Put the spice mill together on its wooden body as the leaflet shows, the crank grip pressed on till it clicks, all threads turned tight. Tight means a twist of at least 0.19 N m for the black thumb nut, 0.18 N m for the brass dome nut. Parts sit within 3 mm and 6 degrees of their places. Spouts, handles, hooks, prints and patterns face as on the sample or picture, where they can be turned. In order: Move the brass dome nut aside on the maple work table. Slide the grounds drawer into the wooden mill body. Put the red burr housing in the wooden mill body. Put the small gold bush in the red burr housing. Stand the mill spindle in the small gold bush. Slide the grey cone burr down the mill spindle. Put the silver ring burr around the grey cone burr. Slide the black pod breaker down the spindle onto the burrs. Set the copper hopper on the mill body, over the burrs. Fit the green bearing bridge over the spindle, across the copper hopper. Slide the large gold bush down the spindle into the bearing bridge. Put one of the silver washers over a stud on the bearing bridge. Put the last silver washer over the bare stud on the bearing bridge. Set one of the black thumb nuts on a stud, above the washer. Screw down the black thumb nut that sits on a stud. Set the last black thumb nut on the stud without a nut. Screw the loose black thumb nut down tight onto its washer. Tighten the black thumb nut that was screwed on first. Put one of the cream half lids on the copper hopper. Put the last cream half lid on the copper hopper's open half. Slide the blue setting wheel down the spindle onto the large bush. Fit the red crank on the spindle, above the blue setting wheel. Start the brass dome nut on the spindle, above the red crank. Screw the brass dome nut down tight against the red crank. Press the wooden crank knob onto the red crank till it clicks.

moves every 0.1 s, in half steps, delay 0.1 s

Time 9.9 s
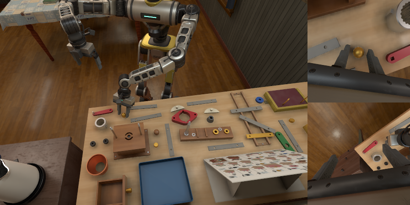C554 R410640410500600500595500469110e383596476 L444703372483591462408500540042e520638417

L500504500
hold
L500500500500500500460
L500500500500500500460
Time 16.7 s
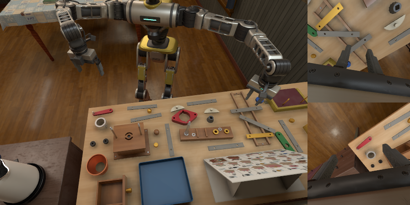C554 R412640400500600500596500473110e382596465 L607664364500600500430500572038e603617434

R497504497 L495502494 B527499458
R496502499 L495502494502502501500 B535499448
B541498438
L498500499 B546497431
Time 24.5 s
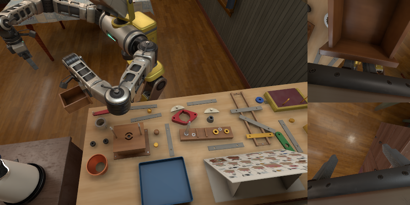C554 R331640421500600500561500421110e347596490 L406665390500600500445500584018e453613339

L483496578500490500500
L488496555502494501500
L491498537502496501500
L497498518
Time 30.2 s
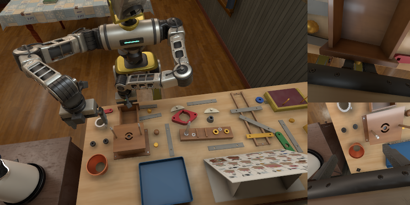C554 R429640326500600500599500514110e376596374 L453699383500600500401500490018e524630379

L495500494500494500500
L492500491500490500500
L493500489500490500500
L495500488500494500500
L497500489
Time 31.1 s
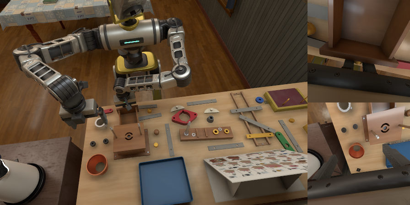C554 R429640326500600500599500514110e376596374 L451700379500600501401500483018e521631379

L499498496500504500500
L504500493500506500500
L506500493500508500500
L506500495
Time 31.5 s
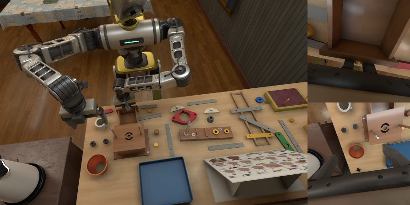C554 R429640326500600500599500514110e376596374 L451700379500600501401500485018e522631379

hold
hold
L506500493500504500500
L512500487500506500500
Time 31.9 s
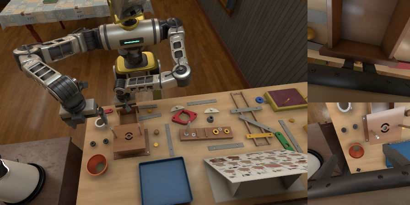C554 R428640326500600500599500514110e376596374 L452700377500600501401500489018e523631379

L514500475500506500500
L510502465
L507502454
L507504448
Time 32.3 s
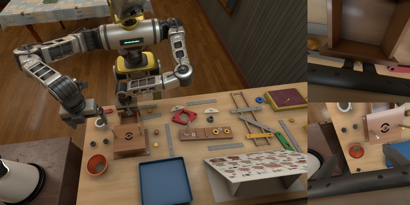C554 R428640326500600500599500514110e376596374 L454700371500600501400500491018e524631379

L506504443
L506504445
L504502451
L504502459
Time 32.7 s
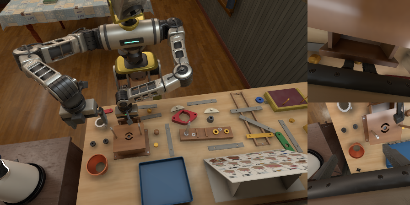C554 R429640326500600500599500514110e376596374 L456701359500600501400500491018e523631379

L503502468
L503500476
L502500480
L501500482
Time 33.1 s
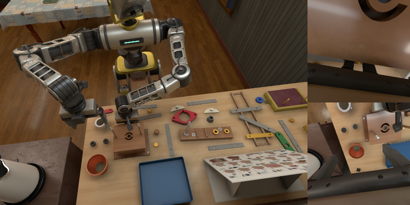C554 R429640326500600500599500514110e376596374 L456701354500600501400500491018e522631379

L501500490
hold
hold
L501500496498500499513
hold
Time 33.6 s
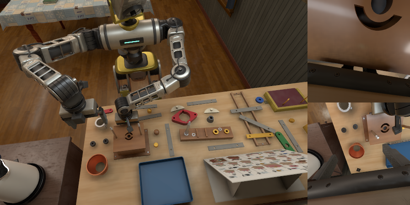C554 R429640326500600500599500514110e376596374 L456701353500600501400500491023e521631379

L503500497500500500500
hold
R496502501 L501496496
R476508503 L501472496
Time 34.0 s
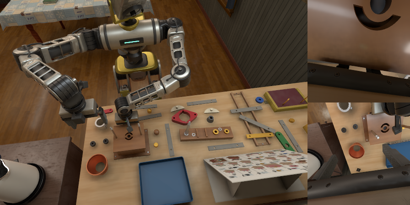C554 R428640326500600500599500514110e376597374 L456701353500600501400500491031e521631379

R452516509 L501440496
R427524514 L506408495498498499500
R409528517 L511396497500494500500
R403530519 L530414505501482502500
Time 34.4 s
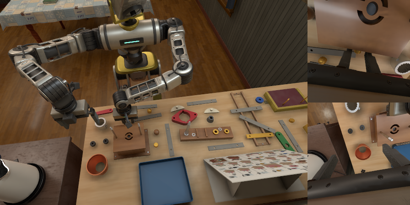C554 R411646329500600500599500514110e364600380 L458682352499600501401499487031e524623379

R403530519 L549446510501470504500
R416528517 L561476512499462504500
R430522513 L563494512501460504540
R447516509e473510528 L563500512501460504540
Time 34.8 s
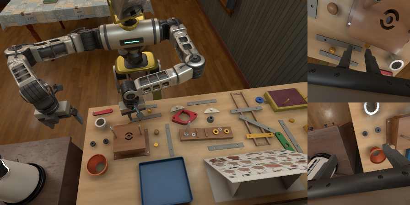C554 R394651333500600500599500514110e352606389 L470677355496600500408496461058e538619381

R465510506e484502518 L563502512503462505540
R484504504 L561502512503462505523
L561502512503460505500
R500500500 L561502512503460505500
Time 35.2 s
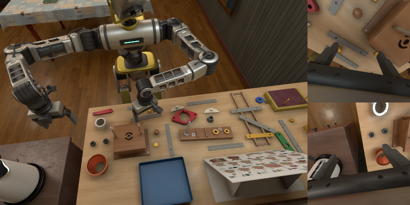C554 R391652333500600500599500514110e350606392 L482678357492600499421494439094e552620387

L561502512503462505500
L563502512503462505500e557498540
L564500510503462503500e557492542
L562500510505462506500
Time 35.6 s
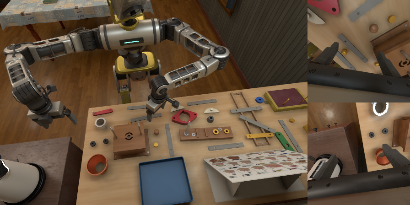C554 R391652333500600500599500514110e350606392 L495678359489599498442492419094e565620395

L561502512505462506500
L561502512505462506500
L561500512505462506500
L561500512505462506500
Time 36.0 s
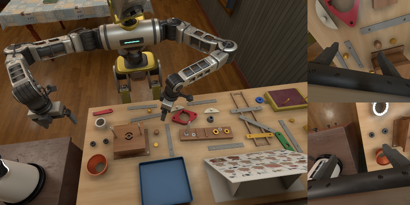C554 R391652333500600500599500514110e350606392 L510678362484599498471493405094e575620405

L561502512505462504500
L561502512507462504500
L561502512507462506500
L561508512507462506500
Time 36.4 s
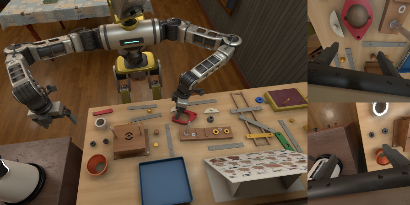C554 R391652333500600500599500514110e350606392 L522678364482598497496496400094e583621417

L557518511507464506500
L539538507505476504500
L522552504502488501500
L508546500500494500500
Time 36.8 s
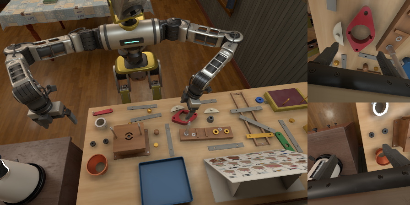C554 R391652333500600500599500514110e350606392 L530687366479598497515500401094e586624424

L504532499500498500500
L500516500
hold
hold
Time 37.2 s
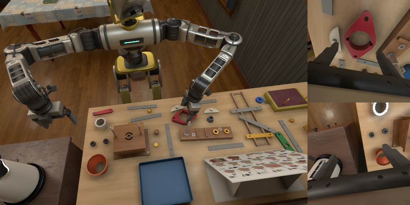C554 R391652333500600500599500514110e350606392 L531690366479598497516500401094e586625424

hold
L500522500
L500544500
L502550501e496508493
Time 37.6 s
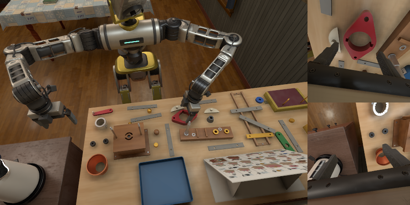C554 R391652333500600500599500514110e350606392 L531694366479598497515500401094e586627424

L501544498e496508493
L501532498
L499522502
L500510500
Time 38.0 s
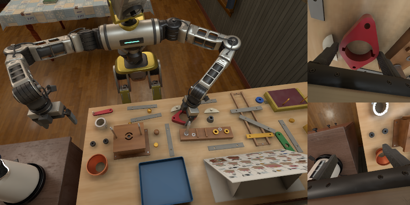C554 R391652333500600500599500514110e350606392 L531702366479598497515500401094e585629423

L500504500
hold
L500500500500500500460
L500500500500500500460
L500500500500500500460
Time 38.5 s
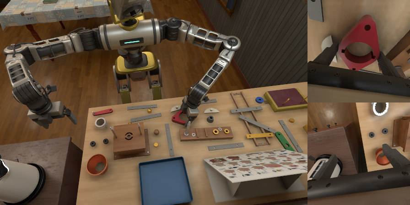C554 R391652333500600500599500514110e350606392 L531702366479598497515500401088e585629422

L500500500500500500490
L500500500500500500490
L500500500500500500490
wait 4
L500472500
L500442500
L499408498
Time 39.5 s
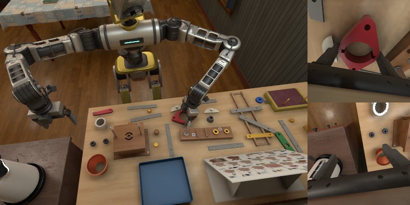C554 R391652333500600500599500514110e350606392 L531699366479598497515500401088e586627423

L496390499
L490384493
L480388490
L465396483500502500500e483460466
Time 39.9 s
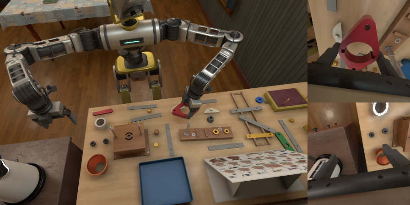C554 R391652333500600500599500514110e350606392 L529677365479598497515500401088e586621423

L451402475e473458450
L436412469e464462439
L425424465e453466432
L418438461500502500500e446468430
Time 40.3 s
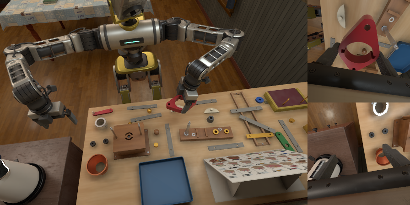C554 R391652333500600500599500514110e350606392 L518658360480598497515500401088e578612410

L411450457e435468429
L407460456
L403466455498502501500
L403470455
